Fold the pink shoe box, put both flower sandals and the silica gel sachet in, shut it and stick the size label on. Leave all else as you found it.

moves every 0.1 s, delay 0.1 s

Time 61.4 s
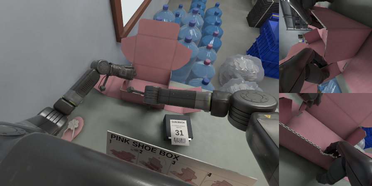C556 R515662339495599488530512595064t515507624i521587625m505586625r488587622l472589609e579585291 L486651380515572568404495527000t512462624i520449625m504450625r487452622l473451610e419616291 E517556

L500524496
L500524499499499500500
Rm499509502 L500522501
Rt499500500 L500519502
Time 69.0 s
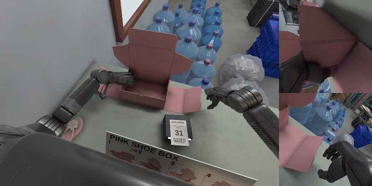C556 R586645329492600499529504596040t515519624i521574625m504575625r488575622l472577609e617602236 L483659376511573568402495520000t516461624i521448625m505449625r487451623l472451610e417618284 E517556

R494535501503500509500
R490531502503500510500
R484522504503501510500
R477513507503501509500
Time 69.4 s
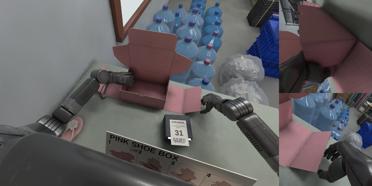C556 R582659331477597503529504596040t515519624i521574625m504575625r488575622l472577609e613608232 L483659376511573568402495520000t516461624i521448625m505449625r487451623l472451610e417618284 E517556

R472506508503500508500
R470501508503500507500
R473495507503499506500
R477490506503498505500
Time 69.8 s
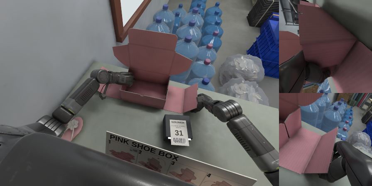C556 R571661334468594506529504596040t515519624i521574625m504575625r488575622l472577609e609611233 L483659376511573568402495520000t516461624i521448625m505449625r487451623l472451610e417618284 E517556

R484486504503495502500
R488482503503493500500
R490479503504489498500
R489479503505486496500
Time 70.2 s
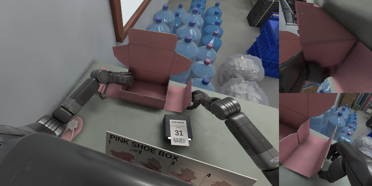C556 R565654335465593508521500598040t515519624i520574625m504575625r488575622l472577609e608612235 L483659376511573568402495520000t516461624i521448625m505449625r487451623l472451610e417618284 E517556

R489483503506485495500
R490486503506485495500i502500500
R490487502506484495500i502501501
R490488502506484495500
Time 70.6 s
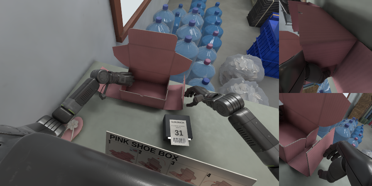C556 R562648336470595509500491600039t515519624i520574625m504575625r488575622l472577609e611608237 L483659376511573568402495520000t516461624i521448625m505449625r487451623l472451610e417618284 E517556

R490490503507483495500
R490491503508483495500
R490492503509483496500
R490493503508484497500
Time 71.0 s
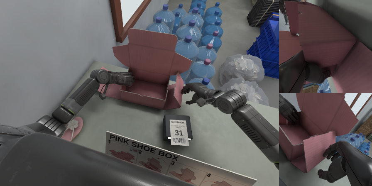C556 R559643337474596513475481595040t515519624i521574626m504575625r488575622l472577609e614604240 L483659376511573568402495520000t516461624i521448625m505449625r487451623l472451610e417618284 E517556

R490494504508484497500i501501500
R490495504509485498500
R490496504509485499500
R489497505509485500500
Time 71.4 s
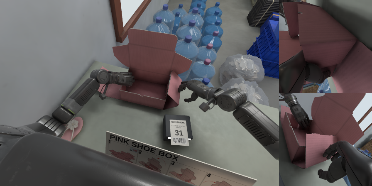C556 R555641339474595520454470584039t515519624i521574626m504575625r488575622l472577609e616600242 L483659376511573568402495520000t516461624i521448625m505449625r487451623l472451610e417618284 E517556

R488497506510484501500i501502500
R487498506510484501500
R487498506509484502500i500502500
R486498507508485503500
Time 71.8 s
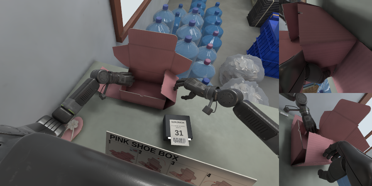C556 R550639342468591526438459566040t515519624i522575625m504575625r488575622l472577609e616599245 L483659376511573568402495520000t516461624i521448625m505449625r487451623l472451610e417618284 E517556

R486499507507485504500
R485500508506485504500
R486500507505487504500
R488500506504490503500
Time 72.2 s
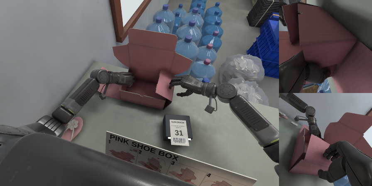C556 R544639345456586527428449547040t515519624i521574625m504575625r488575622l472577609e610603250 L483659376511573568402495520000t516461624i521448625m505449625r487451623l472451610e417618284 E517556

R493501503503495502500
R497500501501498501500
R499501500
hold
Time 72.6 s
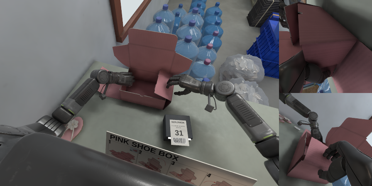C556 R542638345452583527427445540040t515519624i521575625m504575625r488575622l472577609e606606252 L483659376511573568402495520000t516461624i521448625m505449625r487451623l472451610e417618284 E517556

R498500501500500499500
R494501502500497499500e499497507
R488503503499494498500i499500500
R485505503498493496500
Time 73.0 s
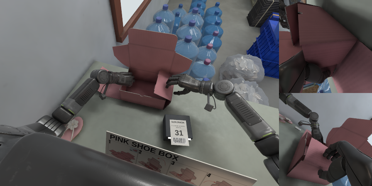C556 R540639346451584524425446537040t515519624i521575625m504575625r488575622l472577609e605605255 L483659376511573568402495520000t516461624i521448625m505449625r487451623l472451610e417618284 E517556

R485505504497494493500
R487506503495495489500
R489508503494496486500t500501500m500500501
R492509503493497485500i501499500
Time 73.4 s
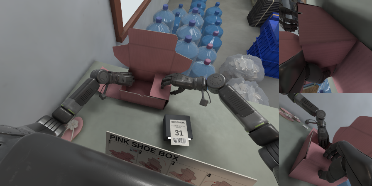C556 R536642347462591516415459534041t515518624i520575625m504575625r488575622l472577609e603601263 L483659376511573568402495520000t516461624i521448625m505449625r487451623l472451610e417618284 E517556

R493511502493498484500
R495514502494499485500
R496517502495500486500
R498521501495500488500t500502500m500498500
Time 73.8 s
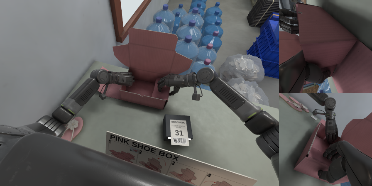C556 R534647347480598507409479535041t515519624i521574625m504576626r488575622l472577609e601597269 L483659376511573568402496520000t516461624i521448625m505449625r487450623l472451610e417618284 E517556

R500525500496500489500
R501524500497500492500t500501500i499500500
R501519500498500495500t500499500m500498500 L498510496
R502512500t500499500m500498500
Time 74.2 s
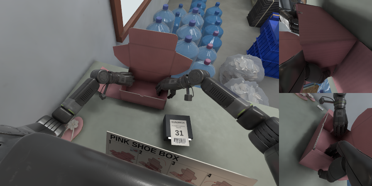C556 R534657347494600502407494535040t515520624i521575625m504575626r487576622l472577609e596596274 L483659376511573568402496520000t516461624i521448625m505449625r487450623l472451610e417618284 E517556

Rr500499499
Ri501500500r500498499
Rm500497499
Rt500503500m500498499r500499500l500498500 Lt501483494m500505498
R502501501t500508500m500499500r500500501l500492500 L499509496t501482493i499510496
R502501502t500502500i500499500m500499500l500495500 L499508496
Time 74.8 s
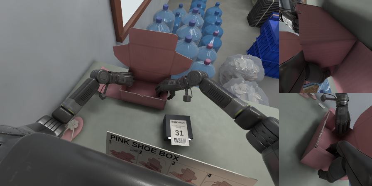C556 R534658347495600502407494535040t515520624i521575625m504575625r487576621l472576609e596596274 L483659376511573568402496520000t516461624i521448625m505449625r487450623l472451610e417618284 E517556

R502502502t500506499i499496500m500497500r500499500 Lm500505497
Rt501511497i499492499m500495499r500497499 L499507497
R503502500t501517495i499490498m500494498 L499506496
Rt501515496r500497500l500498500e502497501 L499505496
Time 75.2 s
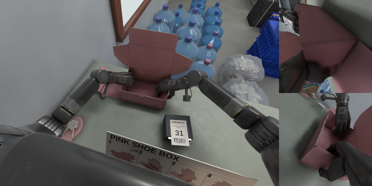C556 R534658348495600502407494535034t515525624i521573625m504575625r487576622l473572609e595597274 L483659376511573568402495520000t516461624i522448625m504449625r487450623l472451610e417618284 E517556

R503501500t501515496i500490498m500493499 L499504497
R503500500r500497500l500497500
R504500500i500490498m500493499r500496499 L499503497
R504500499 L499502497
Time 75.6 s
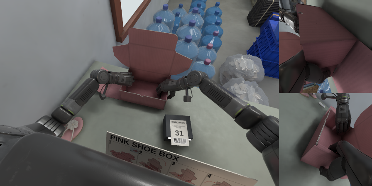C556 R535659347495600502407495535026t515530623i521570625m504572625r488574622l473571609e596596274 L483659375511573568402495520000t516461624i522448626m504449625r487450623l472451610e417618283 E517556

R503500499m500493498r500496499l500497499
R502501499i499491498l500496499
R501504499t501510498
R501507499
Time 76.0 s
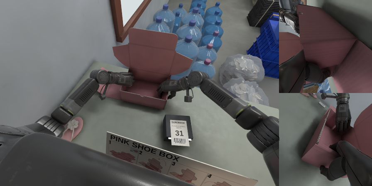C556 R536659347495600502407495535021t515532622i521567625m504570625r487571621l473570609e596596274 L483659375511573568402495520000t516461624i522448626m504449625r487450623l472451610e417618283 E517556

R500510499
R500512499t501511497i500494499m500496500l500497500
R500514499t501512496
R500516499t501514496i500495499l500500501
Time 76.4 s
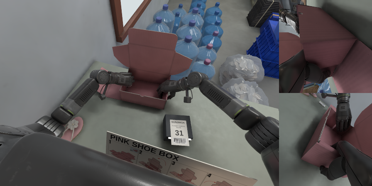C556 R536661348495600503407494535018t515532623i521564624m504566624r487569621l473568609e595597274 L483659375511573568402495520000t516461624i522448626m504449625r487450623l472451610e417618284 E517556

R500517498498501500500l500500501
hold
Rl501499500
Rl501498499
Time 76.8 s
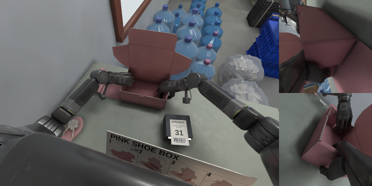C556 R536661349497600505407495535016t516531623i521562624m504565624r487569621l471567610e595597275 L483659376511573568402495520000t516461624i522448626m504449625r487451623l473451610e417618284 E517556

hold
Li498511495l500501499
Rt501518494i500495499m500498499r500499500
R501512497t502526489i500491497m500496498r500498500
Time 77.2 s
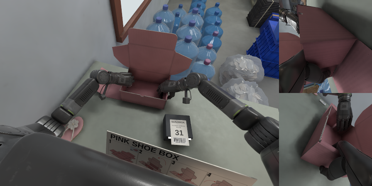C556 R536662349497600505406495535016t516531623i521561623m504564624r487569621l471565609e595597275 L483659375511573568402495520000t516461624i521448626m504449625r487451623l473451609e417618284 E517556

R502509497t503527489
R502507497t503529489i499490497m500495499r500498500
R502505497i499490496m500495499r500498500
R502504497t503528488i499489496r500498500
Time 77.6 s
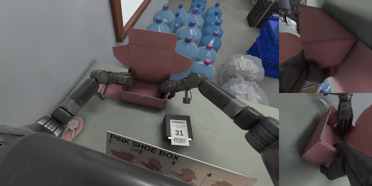C556 R537661348498600505406496535012t516534623i521559623m504562623r488567621l471565609e596597274 L483659375511573568402495520000t516461624i520448625m504449625r487451623l472451609e417618284 E517556

R502503497r500498500
R503502497m500495498r500498500
R503502497t503526488r500498500
R503501497t503528488i500487496m501493498r500498500
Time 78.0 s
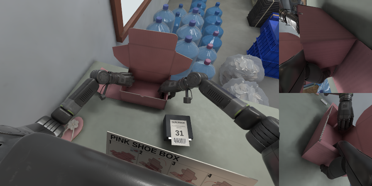C556 R537661348499600504406497534009t516535623i520559623m504561624r488565621l471565609e596596274 L483659375511573568402496520000t516461624i520448625m504449625r487451623l472451609e417618283 E517556

R504501497r500498500 Lt500482493
Rt503528487i500486495m501492498r500498500
Rt503528487r500498500
Rm500493497r500498500
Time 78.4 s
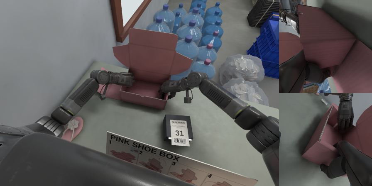C556 R538661348499600503406498534007t516537623i521558624m505560624r488563621l471565609e596596274 L483659375511573568402495521000t516461624i520448625m504449625r487451623l472451609e417618283 E517556

R503503498r500498500
R502504498r500497499
R502505498
R502506498
R502508497
Rr500499500
hold
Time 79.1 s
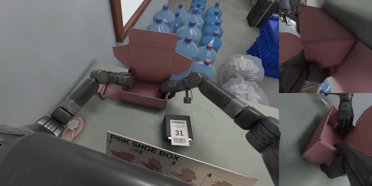C556 R537661348499600504406497534006t516536623i521557624m504559624r487561621l471565609e596596274 L483659375511573568402495521000t516461624i520448625m504449625r487451623l472451609e417618284 E517556

hold
R502512497t503525489i499490496m500495498 Lt499482493
R502516497t502523490i499491496m500496498
R503519497t501521491i500493497m500497499r500498500
R503522497t501520492i500494497m500498499
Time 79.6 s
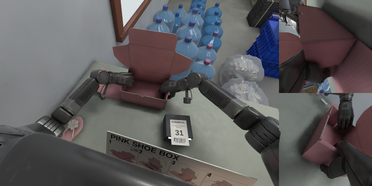C556 R537662349499600505406497534006t516535623i520555623m504558623r487560621l471565609e595597275 L483659376511573568402495520000t515461624i520448625m504449625r487450623l472451609e417618285 E517556

R503523497t501519493i500495498
R503523496i500496499m500499500
R503523496t501518493i500497499r500499500
hold
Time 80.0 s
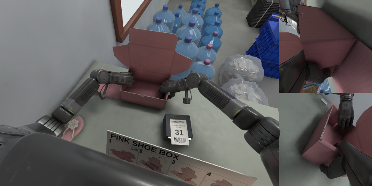C556 R537662350499600506406497534006t517535623i521554623m504557623r487559621l471565609e595597275 L483659376511573568402495520000t515461624i520448625m504449625r487450623l472451609e417618285 E517556

Rt500518494
Rr500499500
hold
hold
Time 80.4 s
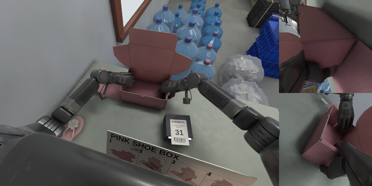C556 R537662350499600507406497534006t517534623i521554623m504557623r487558621l471565609e595597275 L483659376511573568402495520000t515461624i520448625m504449625r487450623l472451609e417618285 E517556

Rm500501500r500499500
hold
Ri500499500
Rr500499500
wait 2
Rt501518494r501498499
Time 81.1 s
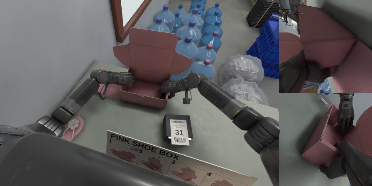C556 R537662350499600506406497534007t516534624i521554623m504558623r487558621l471565609e595597275 L483659376511573568402495520000t515461624i520448625m504449625r487450623l472451609e417618285 E517556

R503520495t501522492i499496499m500499500 Lt499482493l501500500
R503515495t503530487i499492497m500496499r501497499
R503510495t503531486i499492496
R503506496t503532486i500491496m500496499
R503503496r500497499 Ll499500500
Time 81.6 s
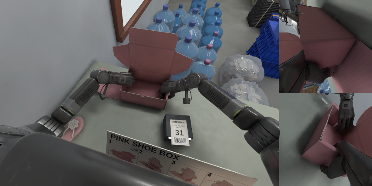C556 R537662348499600505406498534005t516535623i520554623m504556623r488558621l471565609e596597274 L483659375511573568402496520000t515461624i520448625m504449625r487450623l473451609e417618284 E517556

R503501497m500496498
R502500497i499490495r500496498
R502501497t504530486i499489495
R502502497
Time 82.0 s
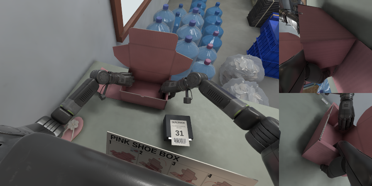C556 R537662348499600504406498534004t515536624i521554623m504557624r487558621l472565609e596597274 L483659375511573568402496520000t515461624i520448625m504449625r487450623l472451609e417618283 E517556

R502504498
R502505498
R502506497
hold
hold
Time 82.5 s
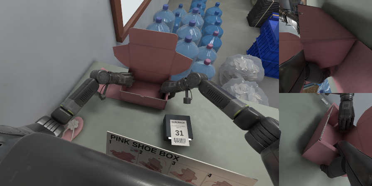C556 R537662348499600504406498534004t515536624i521554623m504557624r487558621l472565609e596597274 L483659375511573568402495520000t515461624i520448625m504449625r487450623l472451609e417618283 E517556

R502506497496502502500 L500500499t499491497i500506498m500503499r500502499l501500500
R501506498495502499500 L500498499t500501500i500501500m500501500r500500501l500499500e501503497
R501506498494502496500 L500496500i500499500m500499500r500499500
R500507498494501493500e492493511 L501494500t500501500i500498500m500498500r500499499l499498500
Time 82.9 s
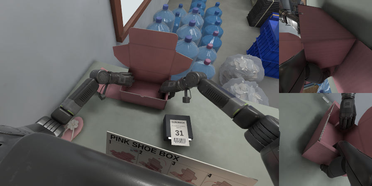C556 R537662348503600503406502534004t515537624i521555624m504557624r487559621l472565609e595596275 L483658375511573568402495521000t515463624i520447626m504448626r487449624l472450609e417618283 E517556

R500507498493501493500m500494497 L500493500t500501500i500497500m500497500r500498499l500497500
R500507498494501494500r501496499l501499500 L500494499t500502500i500497500m500497500r500497500l500497500
L500492498t500508500i500490500m500490500r501490500l500490500
R500506497497500498500 L501489497t500514500i500486500m500489499r500485500l500482500
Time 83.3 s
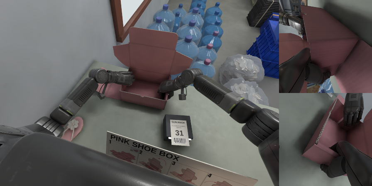C556 R537662348512599498407512534004t515537623i521555624m504557623r488559621l473564609e593593279 L483656375511572568402496521006t515465624i520444626m504445626r487447623l472447609e417618283 E517556

L500485496t500516500i500485500m500486500r501483499l500478500
L499482494t500510500i501488500m500487500r501489499l501485500
Rt504528486i499487494m501494498 L498479493r500491499l501492500
L497477493
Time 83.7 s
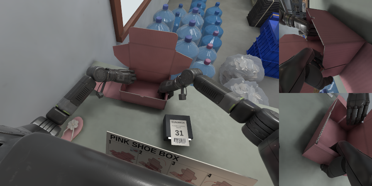C556 R537662348512599498406512533004t515537623i521555624m504557623r488559621l473564609e592593279 L483649372511572569402496521038t515480624i521427626m504428625r488429622l472425609e414617282 E517556

L496477492
L494477491
L492480491
L491482492e491496496
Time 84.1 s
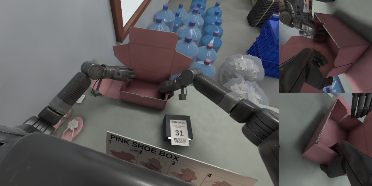C556 R537662348512599498407512533004t515537623i521555623m504557623r488559621l473564609e592593279 L480639369511572569402496520041t515481624i521425626m504425625r487425622l473423610e410615282 E517556

R500506498 L491486493499499500500
L491489495498497499500
L490492496497494498500
L488492497496492497500
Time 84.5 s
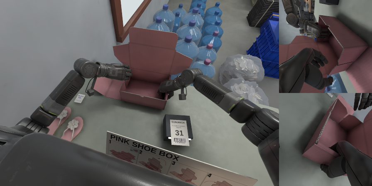C556 R537662348512599498407512533004t515537623i521555623m504557623r488559621l473564609e592593279 L476634366510573567402497518041t515481624i521425626m504425625r487425622l473423610e406614280 E517556

L487493497494490496500
L486494498493487495500
L486496499492486495500
L487497499492485495500
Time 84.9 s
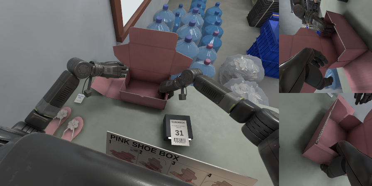C556 R537662348512599498407512533004t515537623i521555623m504557623r488559621l473564609e592593279 L470632365504578562400504501041t515481624i521425626m504425625r487425622l473423610e404614277 E517556

L488497500493486495500
L489498501494487495500
L490499500494489496500
L490498500494489496500
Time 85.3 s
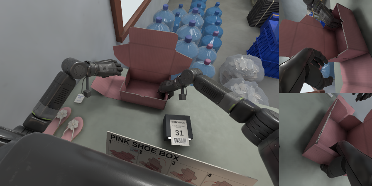C556 R537662348512599498407512533004t515537623i521555623m504557623r488559621l473564609e592593279 L465631364499584554402511481041t515481624i521425626m504425625r487425622l473423610e404615274 E517556

L489497500494488496500e505505496
L490498500493488496500e506505496
L490499500493488496500e505504497
L490498501494489496500e503503498
